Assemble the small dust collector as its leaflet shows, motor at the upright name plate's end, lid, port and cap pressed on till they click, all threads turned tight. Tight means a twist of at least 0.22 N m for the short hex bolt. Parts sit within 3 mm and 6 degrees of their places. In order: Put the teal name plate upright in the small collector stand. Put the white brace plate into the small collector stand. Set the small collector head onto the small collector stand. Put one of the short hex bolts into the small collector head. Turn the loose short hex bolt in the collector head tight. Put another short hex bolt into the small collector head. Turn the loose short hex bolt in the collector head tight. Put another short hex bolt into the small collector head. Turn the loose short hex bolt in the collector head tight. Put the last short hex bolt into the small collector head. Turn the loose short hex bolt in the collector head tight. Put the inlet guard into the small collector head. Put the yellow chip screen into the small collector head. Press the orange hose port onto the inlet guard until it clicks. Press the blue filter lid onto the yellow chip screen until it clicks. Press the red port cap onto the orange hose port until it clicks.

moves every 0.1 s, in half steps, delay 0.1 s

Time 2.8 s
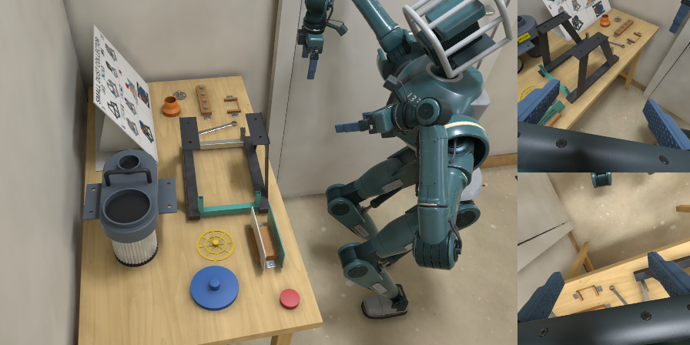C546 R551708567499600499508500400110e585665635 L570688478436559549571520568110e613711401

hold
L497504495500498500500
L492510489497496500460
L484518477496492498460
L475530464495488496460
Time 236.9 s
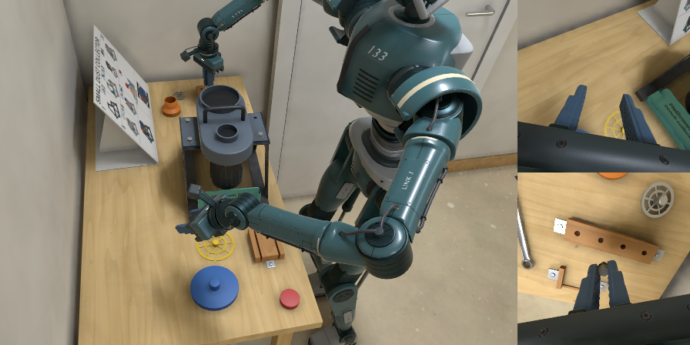C546 R471750594499600501432498573012e532653609 L472727425440569539554499584045e565663365

R549448420
R547448421
R548448422e507482507
R549448420e504486502
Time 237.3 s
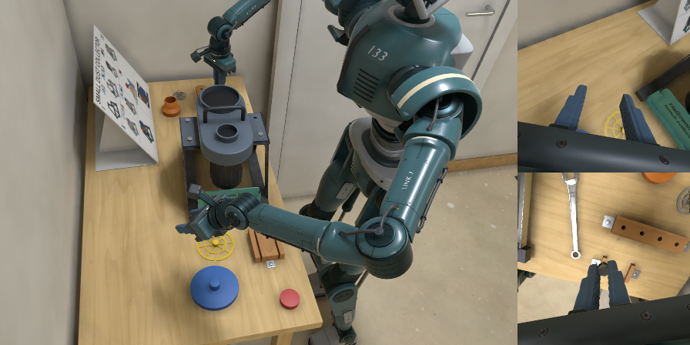C546 R481739576499600501432499573012e538650613 L472727425440569539554499584045e565663365

R547448421e501494502
R550450421e489494495
R547450421499500498500
R547452421
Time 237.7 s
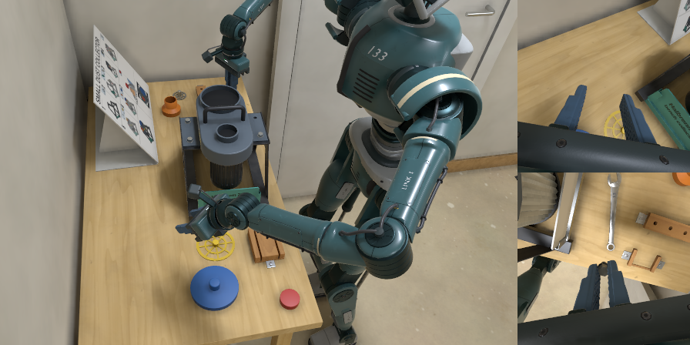C546 R492727558499600501432499573012e538647613 L472727425440569539554499584045e565663365

R546452419
R546454419
R547456416
R544464416
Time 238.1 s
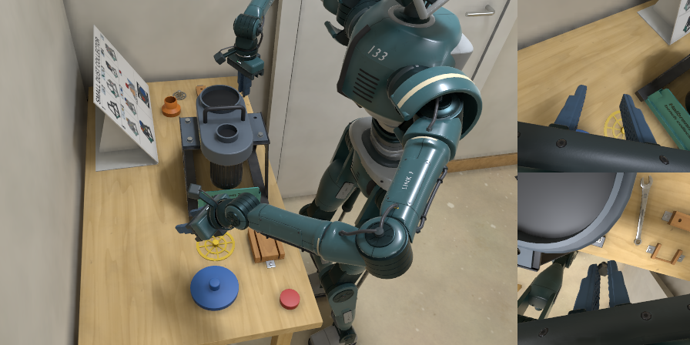C546 R502717540499600500432499573012e531646609 L472727425440569539554499584045e565663365

R539476417e429490440
R527492427e436492440
R516504440
R509512460
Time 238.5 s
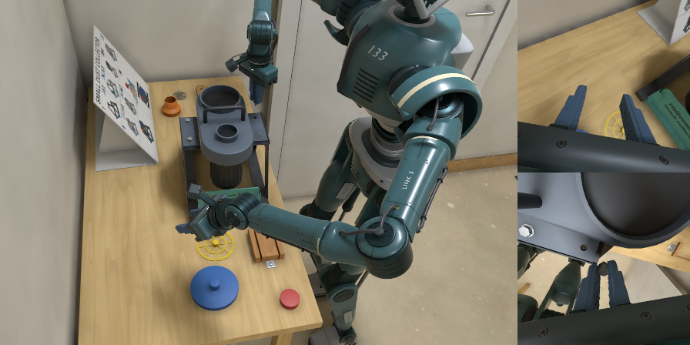C546 R511711522500600500432500573012e516644597 L472727425440569539554499584045e565663365

R501514477
R499510491
hold
hold
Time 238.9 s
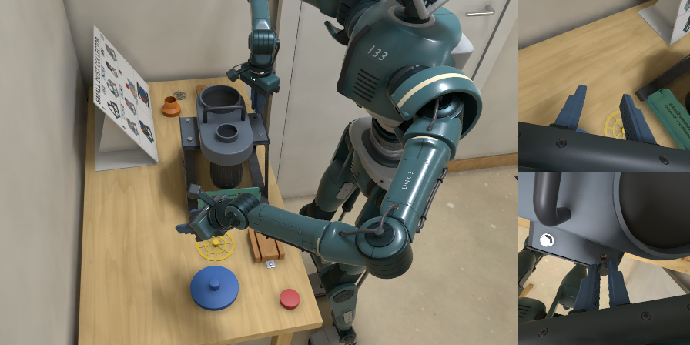C546 R512714516500600500432500573012e511646591 L472727425440569539554499584045e565663365

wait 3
R497502500
R496504498
R495506496
R495506496
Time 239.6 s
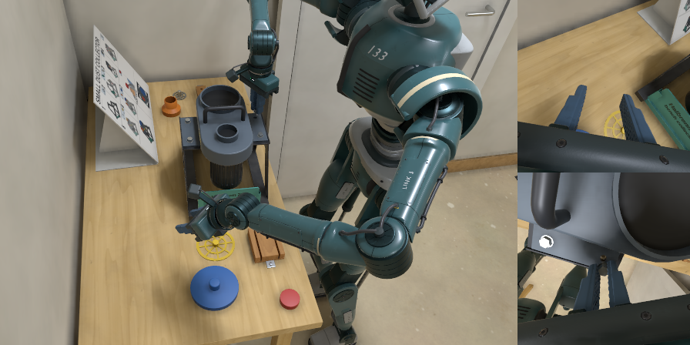C546 R511714516500600500432500573012e511646591 L472727425440569539554499584045e565663365

R496508498
R499510498
R499510498
R500510500
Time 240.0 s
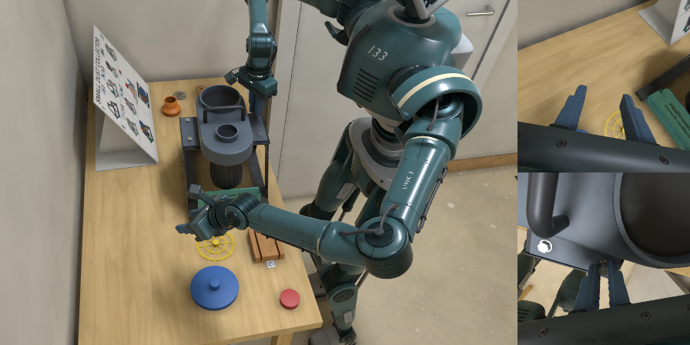C546 R510716516500600500432500573012e511647590 L472727425440569539554499584045e565663365

R500510500
R500508500
R500500500
hold
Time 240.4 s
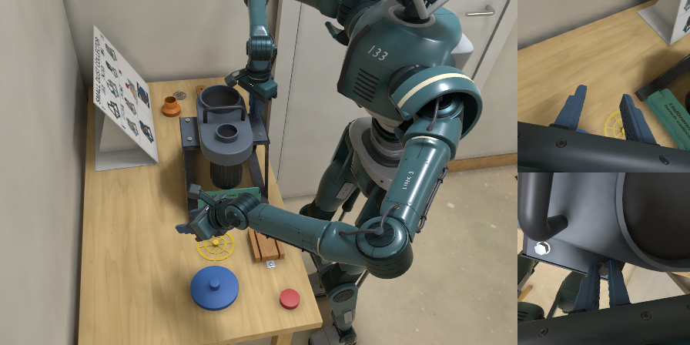C546 R511718516500600500432500573012e511648590 L472727425440569539554499584045e565663365

hold
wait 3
R498500501500502500500
R498500501500516500500
R498502501501534502500
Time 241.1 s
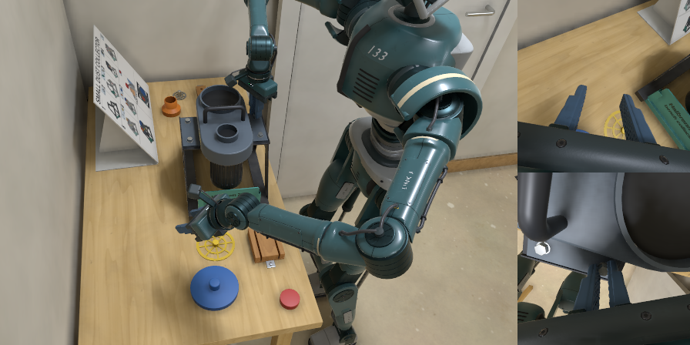C546 R511718516500600500433500574012e511648590 L472727425440569539554499584045e565663365

R497504500501558502500
R498504501500578500500
R498504501500588500500
R498504501503590500500
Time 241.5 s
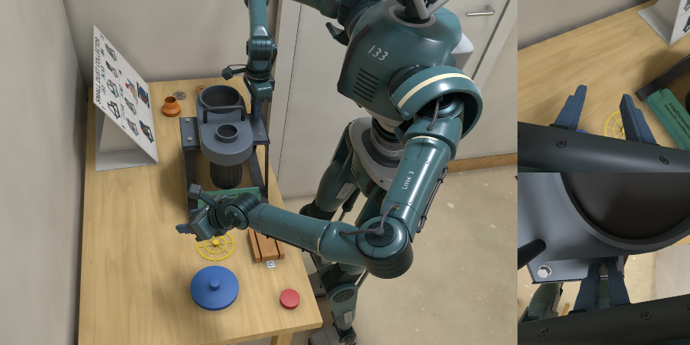C546 R511718516500600500475500597012e511649590 L473727425440569539554499584045e565663365

R497504500503590500500
R499504498501588502500
R499504498501590502500
R499502498500590500500
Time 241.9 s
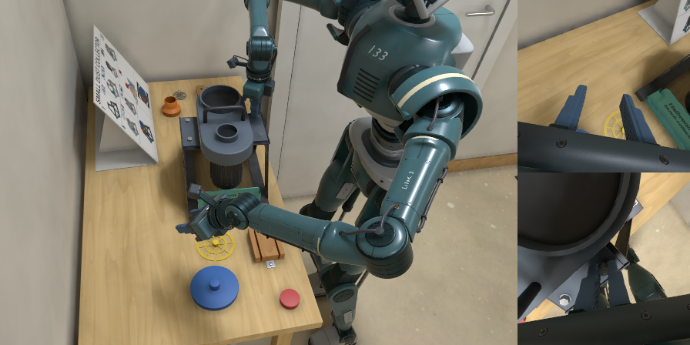C546 R511718516500600500541500591012e511652590 L472727426440569539554499584045e565663365

R499502498500576500500
R499504498500556500500
R499504498500532500500
hold
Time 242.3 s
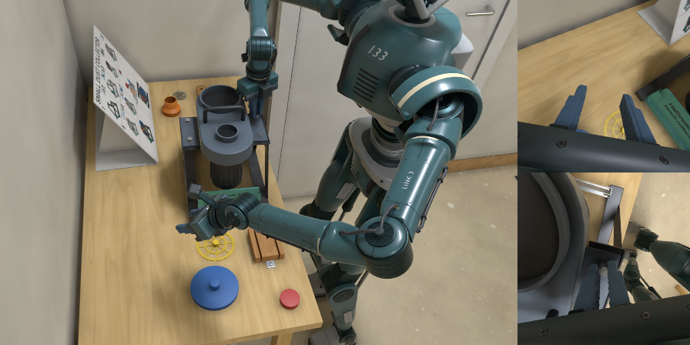C546 R511718516500600500580500560012e512654591 L473727425440569539554499584045e565663365

R499504498500502500500
hold
R500500500
R499500498
R499500498498500501510
R499500498498500501507
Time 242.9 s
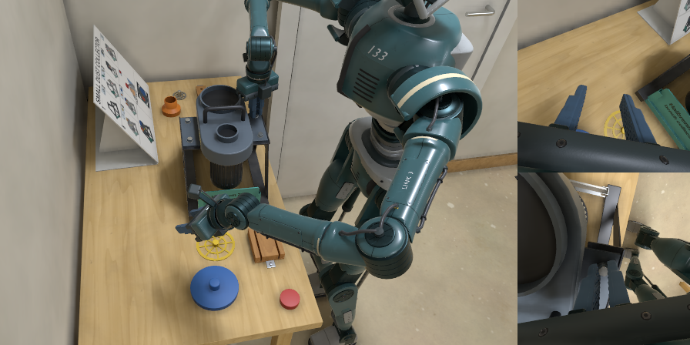C546 R511718516500600500581500558012e512654591 L472727425440569539554499584045e565663365

hold
R499500498
hold
hold
R501500502501478502500
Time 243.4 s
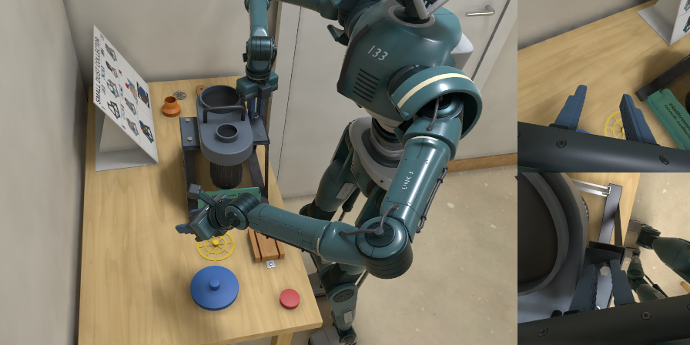C546 R510718516500600500581500558019e512654591 L472727425440569539554499584045e565663365

R502500503500452503500
R501500502500424503500
R501500502501404502500
R500500500501396502500e497484500
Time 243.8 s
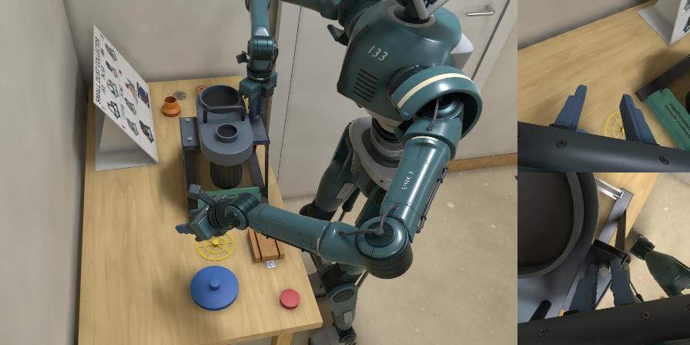C546 R511718516499600499565501576019e512654591 L472727425440569539554499584045e565663365

R500500500502394503500
R500500500502394503500
R500500500502394503500
R500500500501394502500
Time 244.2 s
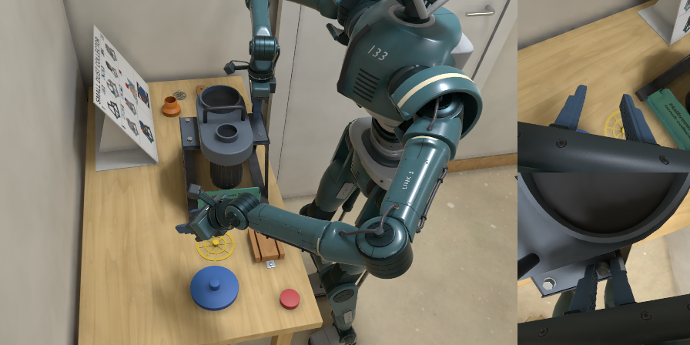C546 R511718516496600499481500598019e512652591 L472727425440569539554499584045e565663365

R500500500503394500500e498486497
R500500500506394501500
R500500500504394502500
R500500500503394500500
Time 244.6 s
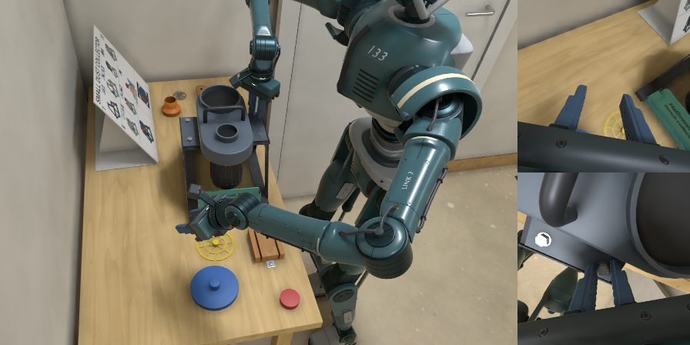C546 R511718516496600499416497555019e511649591 L472727425440569539554499584045e565663365

R500500500504394499500e496484498
R500500500504394499500
R499500498503394500500
R500500500503394500500
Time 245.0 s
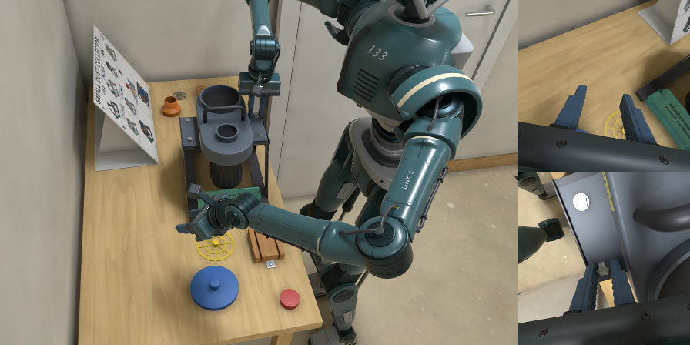C546 R511718516496600499403496478019e511647590 L472727425440569539554499584045e565663365

R500500500504392502500e496484498
R500500500506394501500
R500498500506394501500
R500500500504394499500
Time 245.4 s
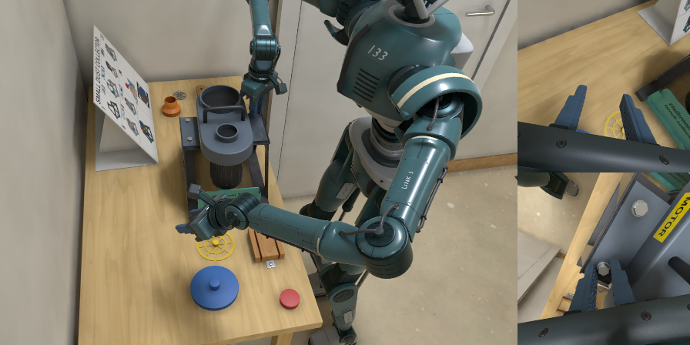C546 R511718516495600499449497414019e510644590 L472727425440569539554499584045e565663365

R500500500503394500500
R500500500503394500500e499484498
R500500500504394499500
R500500500506392501500
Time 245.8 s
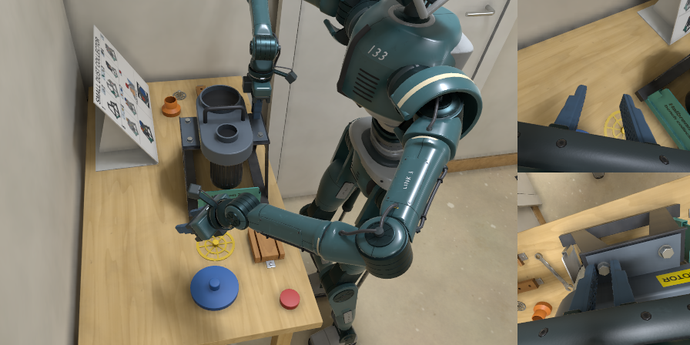C546 R511718516496600499526500403019e510642589 L472727425440569539554499584045e565663365

R500500500504398502500
R500500500503418500500
R500500500503440500490
R500500500502466499500
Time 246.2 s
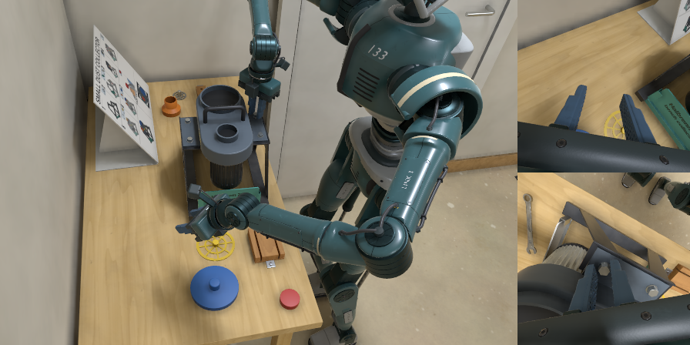C546 R511718516496600499584503446019e510641589 L472727425440569539554499584045e565663365

hold
hold
hold
R498500501500502500497
R498500501500504500497
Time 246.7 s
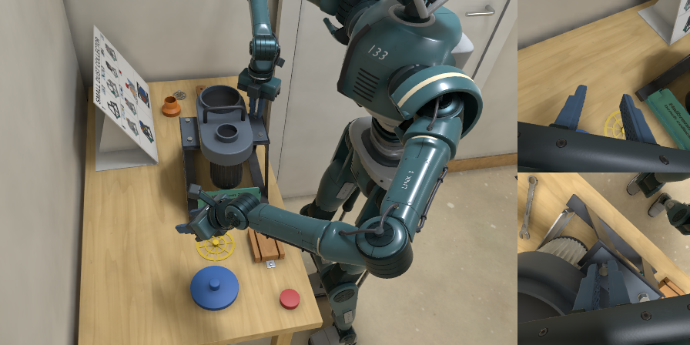C546 R511718516496600499591503459012e510641589 L472727425440569539554499584045e565663365

R498500501498522501505
R500500500498546501500e500500500
R498500501498574501500
R498500501497596500500
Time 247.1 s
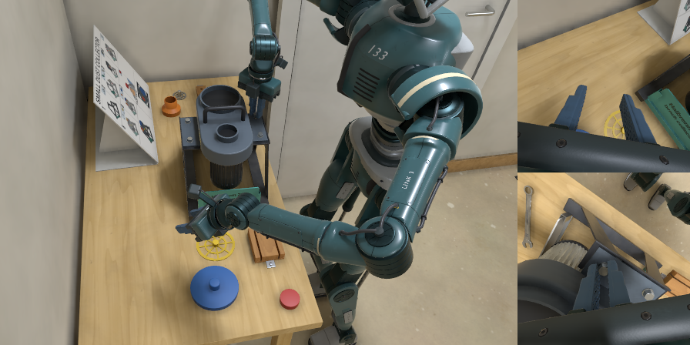C546 R511718516496600499583503444012e510641589 L472727425440569539554499584045e565663365

R498500501496604501500
R498500501496606501500e502508503
R498500501496608501500
R498500501494608499500
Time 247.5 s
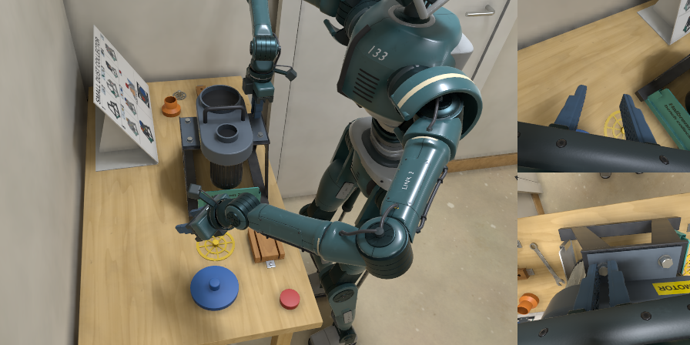C546 R511718516496600499532501405012e510643589 L472727425440569539554499584045e565663365

R498500501494608499500e502508503
R498500501497608500500
R498500501497608500500
R498500501496608501500
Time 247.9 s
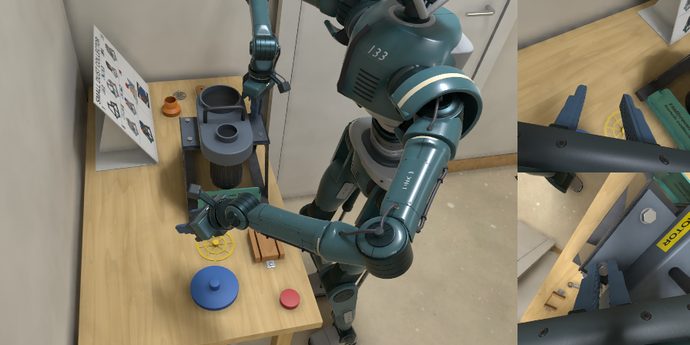C546 R511718516496600499453497412012e510645590 L472727425440569539554499584045e565663365

R498500501496608501500e503510505
R498500501496606501500
R498500501496606501500
R498500501496606501500e502504503
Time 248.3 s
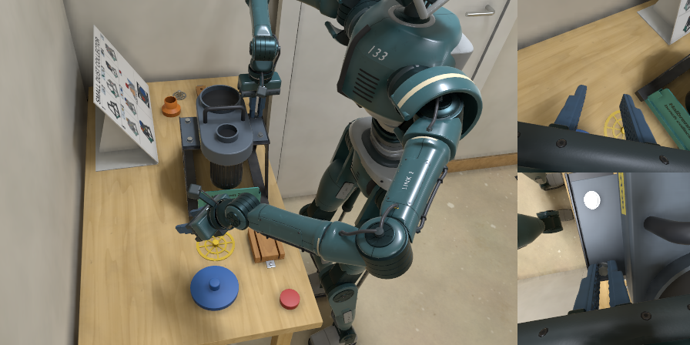C546 R511718516496600499404496474012e511648590 L472727425440569539554499584045e565663365

R498500501496606501500
R498500501497606500500
R498500501497606500500
R498500501496608501500
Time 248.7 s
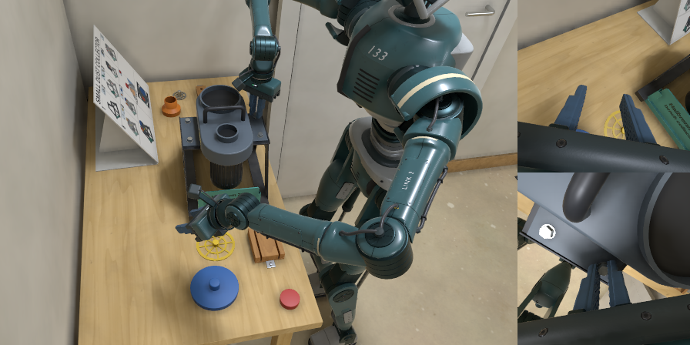C546 R511718516496600499420497559012e511650591 L472727425440569539554499584045e565663365

R498500501496606501500e503506505
R498500501496606501500
R498500501497606500500
R498500501496606498500
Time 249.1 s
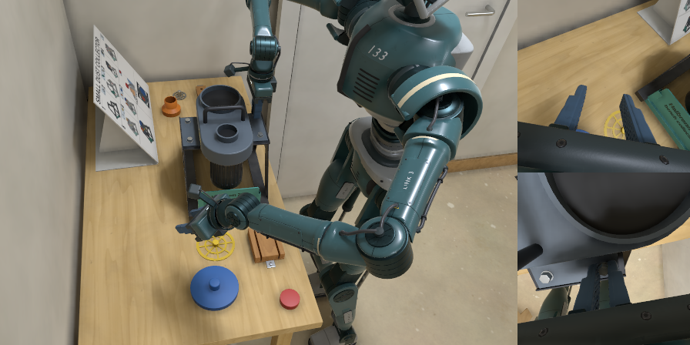C546 R511718516496600499488501599012e512652591 L472727425440569539554499584045e565663365

R498500501496608501500e502506503
R498500501496602501500
R498500501497582500500
R498500501497560500510
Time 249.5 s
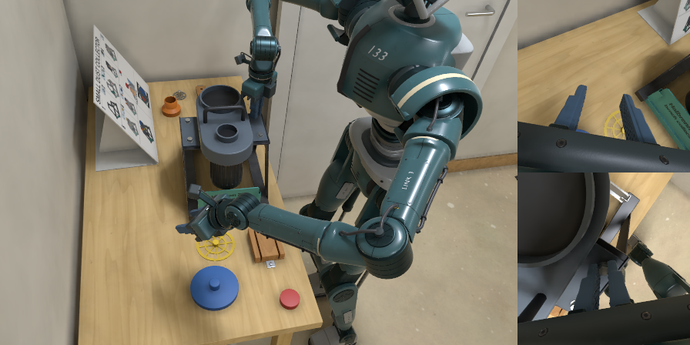C546 R511718516496600499562504578012e513654592 L472727425440569539554499584045e565663365

R498500501498534501507
hold
hold
hold
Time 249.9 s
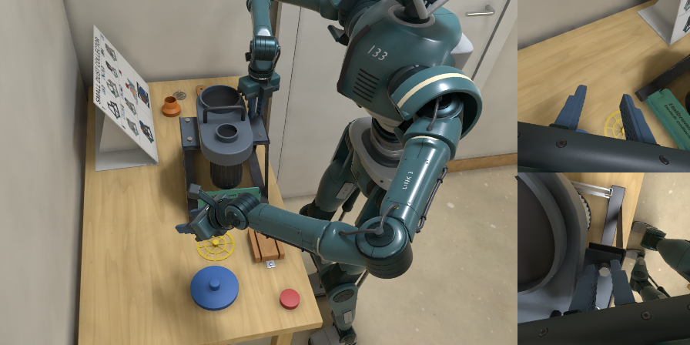C546 R510718516495600499582505557019e513655592 L472727425440569539554499584045e565663365

hold
R502500499502478499500
R502500499502452499500
R500500500503426500500e497488500
R498500501504406502500
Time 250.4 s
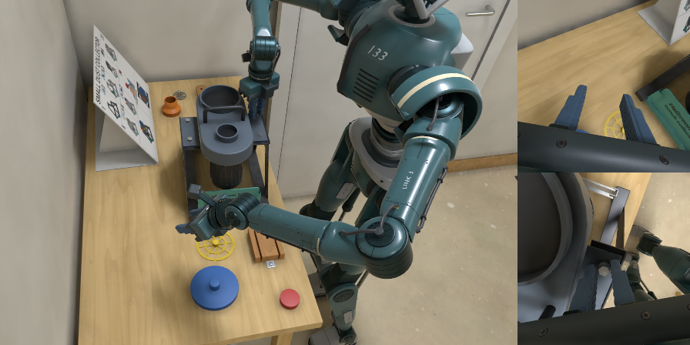C546 R511718516496600499574504567019e513655592 L472727425440569539554499584045e565663365

R500500500504396502500
R500500500504394499500e497490500
R500498500504392499500
R500500500503392500500e499488498
